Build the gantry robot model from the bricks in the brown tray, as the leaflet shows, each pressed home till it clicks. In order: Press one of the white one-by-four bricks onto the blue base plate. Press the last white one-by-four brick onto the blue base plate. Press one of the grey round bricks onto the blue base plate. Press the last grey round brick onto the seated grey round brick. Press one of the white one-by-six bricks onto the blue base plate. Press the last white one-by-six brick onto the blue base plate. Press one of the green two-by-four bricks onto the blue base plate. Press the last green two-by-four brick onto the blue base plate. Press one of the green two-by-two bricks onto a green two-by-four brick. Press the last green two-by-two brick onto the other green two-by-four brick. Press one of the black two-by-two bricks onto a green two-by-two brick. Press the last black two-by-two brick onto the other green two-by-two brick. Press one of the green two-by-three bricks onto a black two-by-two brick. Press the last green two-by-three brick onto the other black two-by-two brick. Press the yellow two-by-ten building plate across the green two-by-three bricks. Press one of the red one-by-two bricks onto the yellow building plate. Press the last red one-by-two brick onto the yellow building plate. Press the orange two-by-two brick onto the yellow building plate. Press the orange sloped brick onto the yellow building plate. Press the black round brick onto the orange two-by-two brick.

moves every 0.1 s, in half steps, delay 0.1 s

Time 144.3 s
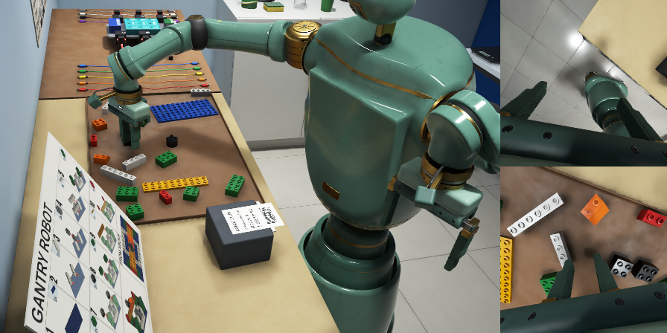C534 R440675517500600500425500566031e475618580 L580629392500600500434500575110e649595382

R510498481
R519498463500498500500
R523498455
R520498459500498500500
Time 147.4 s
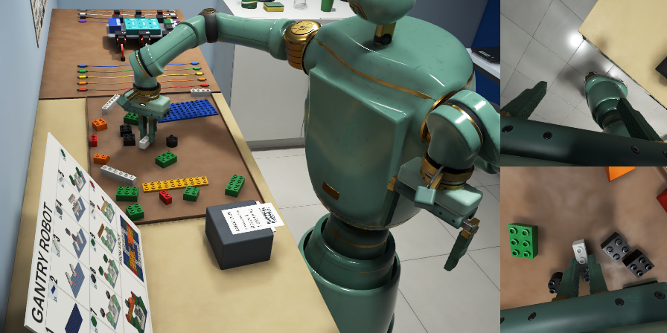C534 R449679536499600500403499526014e485617598 L580629392500600500434500575110e649595382

R519490615500448500500
R519490615502448500500
R519492614502450500500
R518492609502452500500e569470544
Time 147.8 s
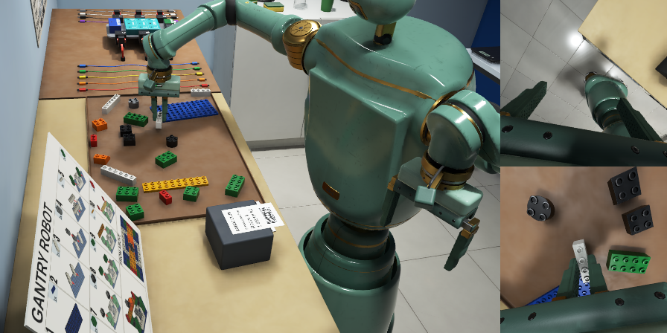C534 R453677560499600500401499487014e500608614 L580629392500600500434500575110e649595382

R514494588502460500500
R511496563500470500500
R506498532
R502498509502496500500
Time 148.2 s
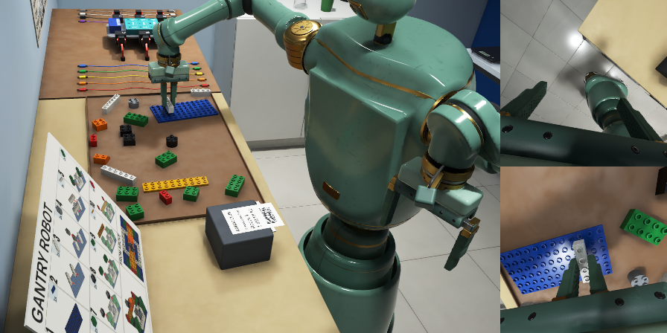C534 R457676579500600499409500459014e513603621 L580629392500600500434500575110e649595382

R500498500
hold
hold
hold
R506510501500498498500
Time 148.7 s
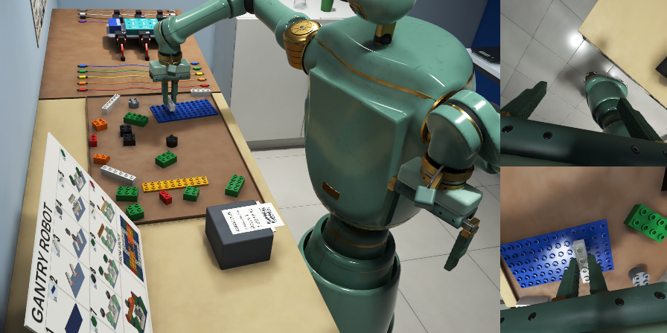C534 R457675581500600500410500457014e513602621 L580629392500600500434500575110e649595382

R512518502
R509516504
R504510503
R500506500
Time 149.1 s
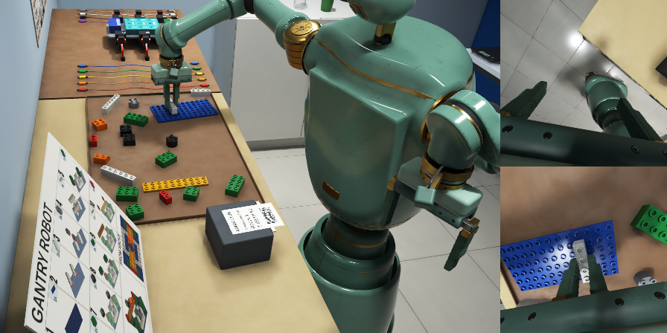C534 R458678581501600500410501456014e513602621 L580629392500600500434500575110e649595382

R500506500
R502508500
R502514500
R502520500
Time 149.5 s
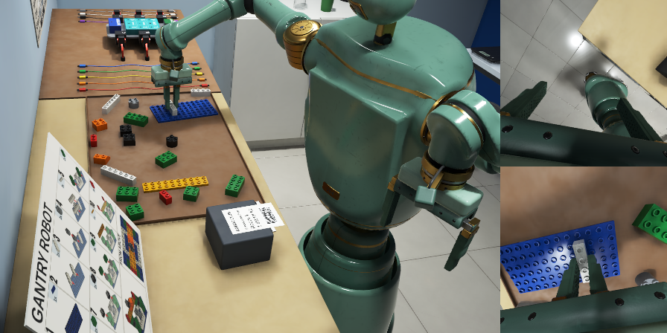C534 R458679581500600500410501456014e513602621 L580629392500600500434500575110e649595382

R502522500
R502522500
R502520500
R502514500
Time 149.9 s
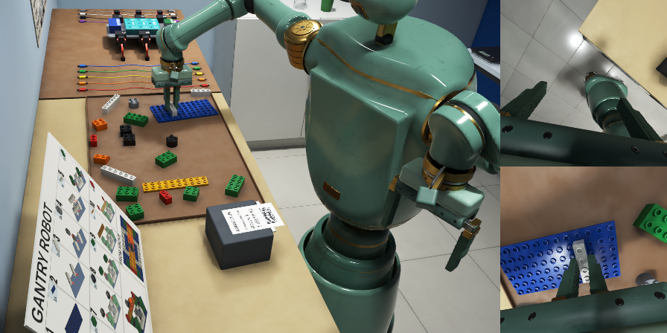C534 R458680581500600500410500456015e513602621 L581629391500600500434500575110e649595382

R502508500
hold
hold
R500500500500500500500
hold
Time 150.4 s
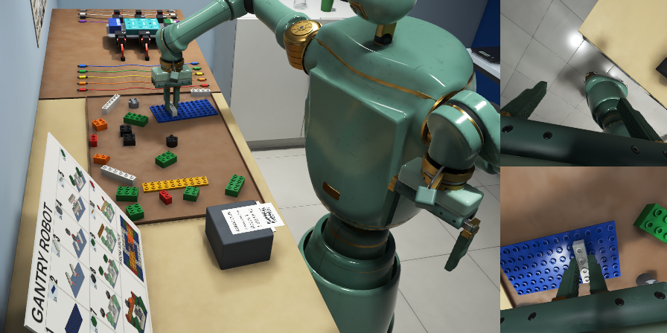C534 R458680581500600501410500456014e513602621 L580629392500600500434500575110e649595382

hold
hold
R500500500500500500514
R500500500500500500508
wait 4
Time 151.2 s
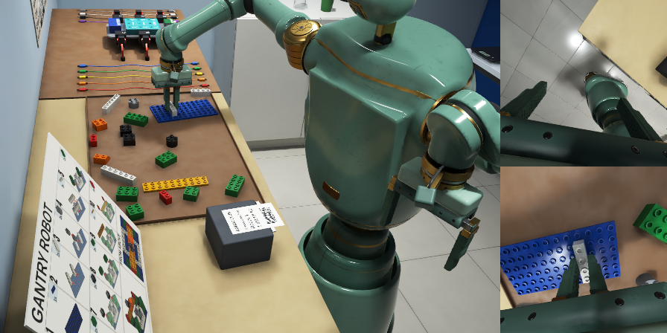C534 R458680581500600501410500456014e513602621 L580629392500600500434500575110e649595382

R500498500
R502478500498500498500
R504454503
R511458518500504500500
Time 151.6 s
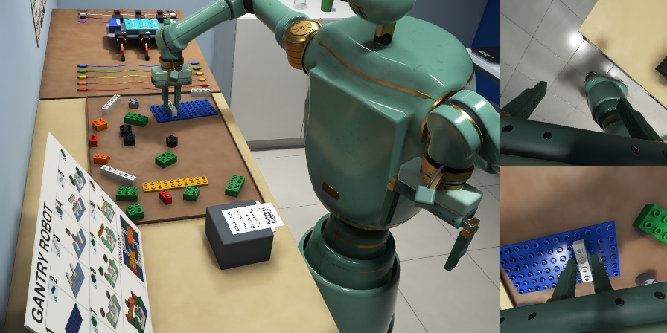C534 R458677581501600500410501456022e514601621 L580629392500600500434500575110e649595382

R521478541500508500540
R534492569500512500540
R546496592500518500535e579480523
R554500604500520500500e588484521
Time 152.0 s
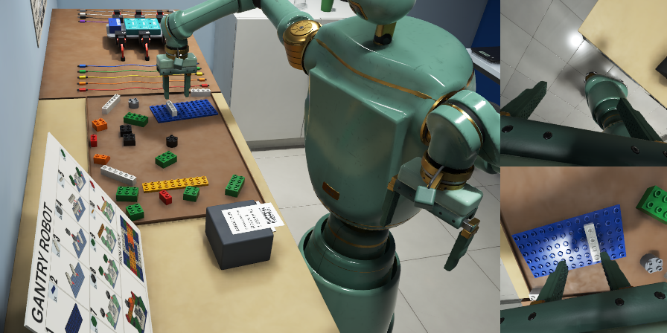C534 R462673589501600500408501461063e522598624 L580629392500600500434500575110e649595382

R553506606500520500500e585488516
R544510590502518500500
R533508565502512500500
R518504536500506500500
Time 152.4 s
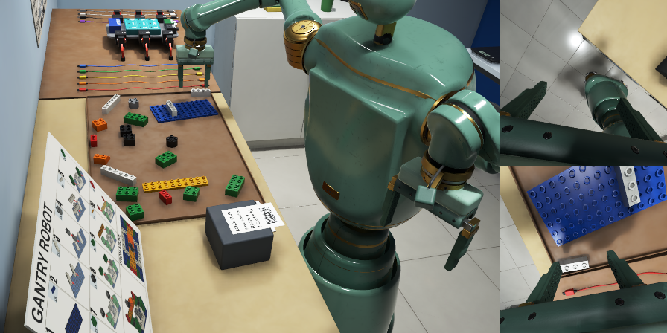C534 R473674610500600500403500475071e539595628 L580629392500600500434500575110e649595382

hold
hold
R500500500
R502500500500500500509
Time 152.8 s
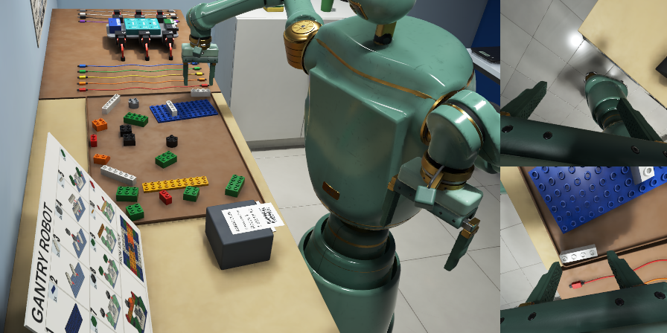C534 R476674615500600499402500478071e542595628 L580629392500600500434500575110e649595382

R508504500
R514510499
R513514498
R504518499
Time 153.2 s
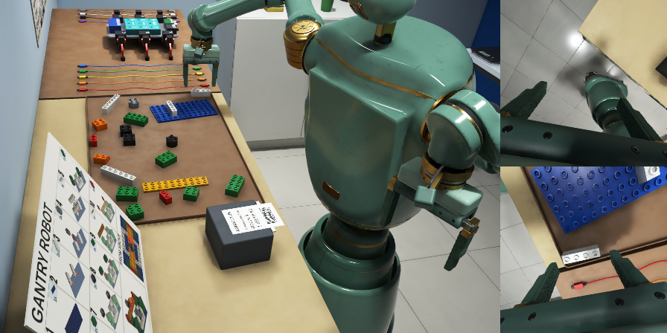C534 R477676615500600499402500478080e543595628 L580629392500600500434500575110e649595382

R500522500
R500524500
R500518500
R500510500
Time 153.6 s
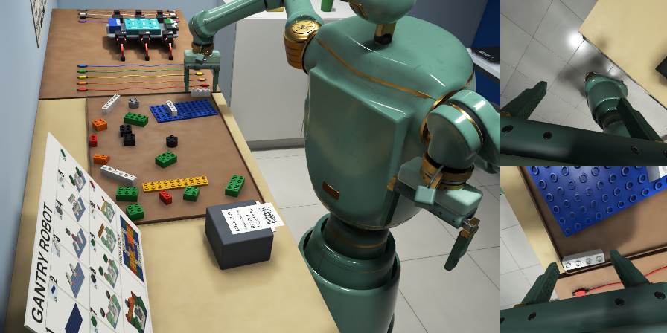C534 R478681614500600499402500478080e542597628 L580629392500600500434500575110e649595382

R502504500
hold
hold
R500500500502500500460
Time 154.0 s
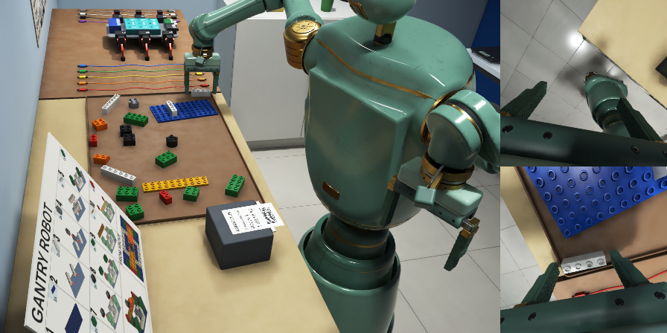C534 R478682614500600499402500478080e542597628 L580629392500600500434500575110e649595382

R500500500502500500460
R500498500500500500460
R500498502498500500490e504508501
R500500502500500500490
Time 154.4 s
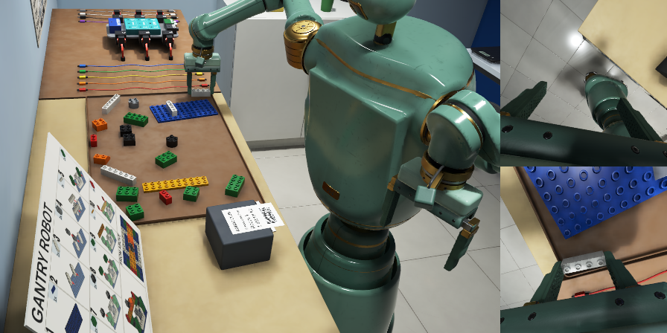C534 R478682614500600500402500478063e542597628 L580629392500600500434500575110e649595382

R500500500500500500490
hold
hold
hold
hold
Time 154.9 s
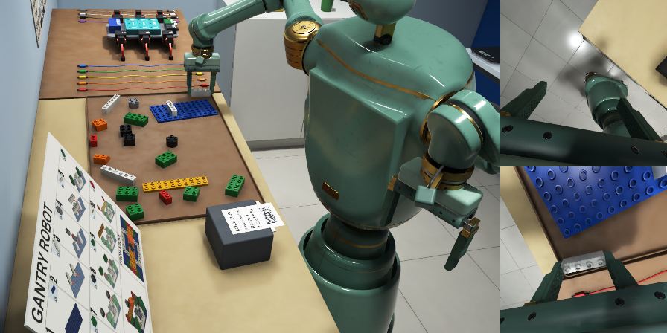C534 R478682615500600500402500478062e542598628 L580629392500600500434500575110e649595382

R502484490500514500500
R500468480500530500500
R500472469500548500500
R498484459498564500500e485478495
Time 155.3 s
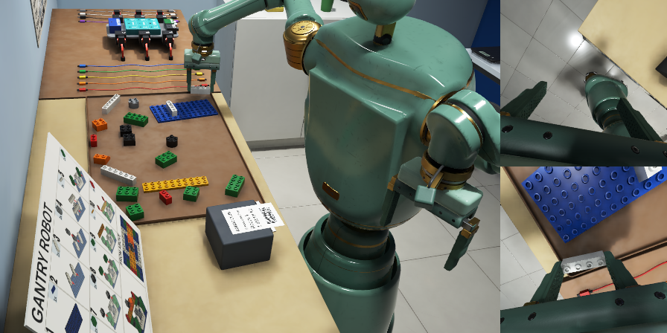C534 R478678612500600500400500493062e542595628 L580629392500600500434500575110e649595382

R498494455498570500500e479482494
R499496453498572500500e477484494
R499498453498572500500
R499498453498572498500
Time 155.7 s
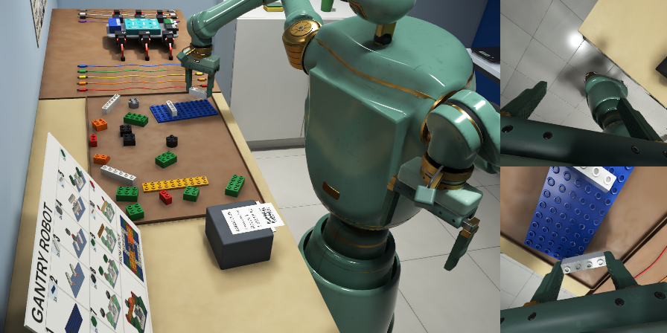C534 R477676602500600500410500544062e538590626 L580629392500600500434501575110e649595382

R497500453498572498500
R498500455498568500500e471492491
R498502465498554500500e481498494
R499502475500540500500e486498497
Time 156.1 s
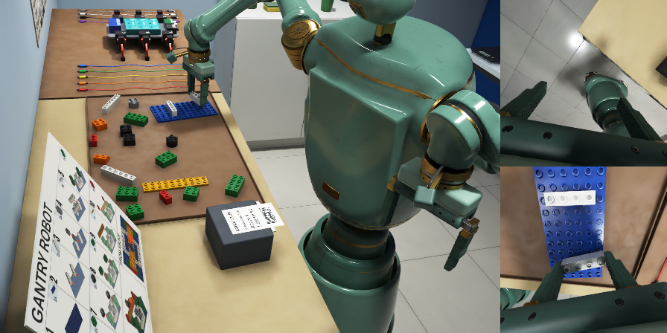C534 R477676592500600500444500583062e531587624 L580629392501600500434501575110e649595382

R501502486500522500500
R501500496
hold
hold
hold
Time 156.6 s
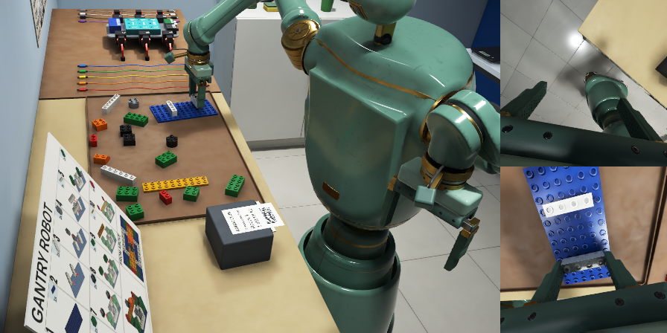C534 R476677590500600500456500590062e529587624 L580629392500600500434500575110e649595382

R500504498
R501510496502500498500
R501512496
R500508500
R502506500
